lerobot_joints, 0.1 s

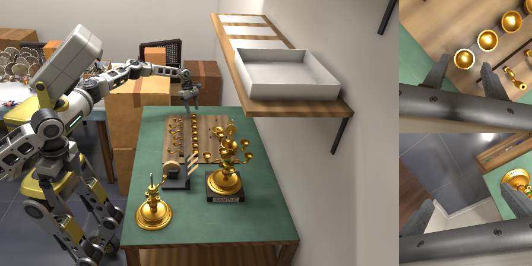R joints 156 73 -114 118 -54 115 -131, 280 -319 348, 0 0 -100, 0 100 0, 110. L joints 93 77 -111 48 -56 69 -72, 430 624 75, 31 -21 -93, -58 -82 0, 53. Torso joints 429. Base. Camera 735 -818 966, -14 80 -58, 98 21 5
{"right_j1.pos": 155.6, "right_j2.pos": 73.2, "right_j3.pos": -114.3, "right_j4.pos": 118.1, "right_j5.pos": -54.4, "right_j6.pos": 115.3, "right_j7.pos": -130.9, "right_grip.pos": 100, "left_j1.pos": 93.2, "left_j2.pos": 77.2, "left_j3.pos": -111.4, "left_j4.pos": 48.3, "left_j5.pos": -55.6, "left_j6.pos": 68.8, "left_j7.pos": -72.3, "left_grip.pos": 48, "t1.pos": 428.5, "forward.pos": 0.0, "left.pos": 0.0, "turn_left.pos": 0.0}

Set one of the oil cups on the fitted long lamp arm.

{"right_j1.pos": 155.6, "right_j2.pos": 73.2, "right_j3.pos": -114.3, "right_j4.pos": 118.1, "right_j5.pos": -54.3, "right_j6.pos": 115.3, "right_j7.pos": -130.9, "right_grip.pos": 100, "left_j1.pos": 91.0, "left_j2.pos": 76.3, "left_j3.pos": -111.4, "left_j4.pos": 47.2, "left_j5.pos": -54.0, "left_j6.pos": 67.5, "left_j7.pos": -73.1, "left_grip.pos": 48, "t1.pos": 428.5, "forward.pos": 0.0, "left.pos": 0.0, "turn_left.pos": 0.0}
